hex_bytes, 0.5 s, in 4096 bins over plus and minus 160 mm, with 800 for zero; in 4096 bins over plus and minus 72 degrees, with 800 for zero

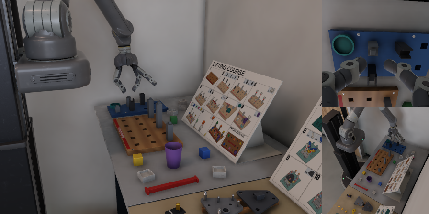R -161 369 1386, 6 100 1, 95 -6 31, 28, tips 0 -27 176, 30 125 157, 0 25 178, -30 124 157. Base. Camera 1282, 0 32 95, 100 1 0

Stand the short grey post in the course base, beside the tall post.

84A7EE83280E802802CED800800800800800800800800800800800800800800800
